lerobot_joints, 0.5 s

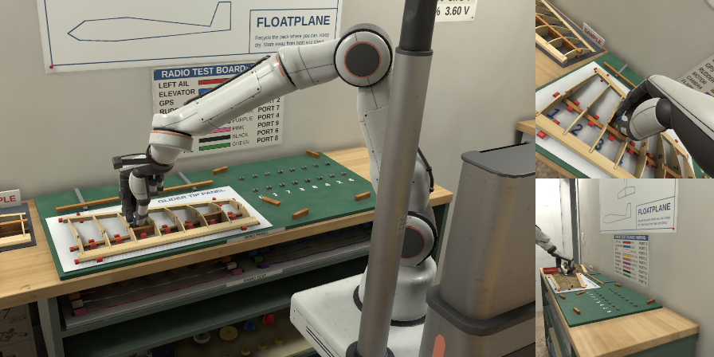R joints -50 13 109 -58 41 68, 512 422 52, 4 4 -100, 99 11 5, 8, tips 22 51 177, 34 81 179, 9 81 178, -14 59 84, -31 57 76. Torso joints 427. Camera -654 720 669, 80 -45 -40, -47 -88 4
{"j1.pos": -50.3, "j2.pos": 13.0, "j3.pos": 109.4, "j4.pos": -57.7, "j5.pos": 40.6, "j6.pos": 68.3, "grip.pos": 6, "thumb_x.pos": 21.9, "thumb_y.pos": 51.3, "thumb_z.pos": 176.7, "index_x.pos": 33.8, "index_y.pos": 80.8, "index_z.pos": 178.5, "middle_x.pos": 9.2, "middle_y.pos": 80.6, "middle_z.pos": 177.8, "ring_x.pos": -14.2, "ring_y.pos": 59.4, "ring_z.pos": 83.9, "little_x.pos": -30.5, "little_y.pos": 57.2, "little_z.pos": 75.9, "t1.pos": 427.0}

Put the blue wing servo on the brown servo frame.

{"j1.pos": -50.1, "j2.pos": 13.1, "j3.pos": 109.3, "j4.pos": -57.7, "j5.pos": 40.5, "j6.pos": 68.3, "grip.pos": 0, "thumb_x.pos": 22.1, "thumb_y.pos": 56.0, "thumb_z.pos": 175.5, "index_x.pos": 32.8, "index_y.pos": 77.6, "index_z.pos": 177.5, "middle_x.pos": 9.1, "middle_y.pos": 79.3, "middle_z.pos": 177.0, "ring_x.pos": -14.2, "ring_y.pos": 58.4, "ring_z.pos": 85.1, "little_x.pos": -29.5, "little_y.pos": 57.2, "little_z.pos": 76.9, "t1.pos": 427.0}
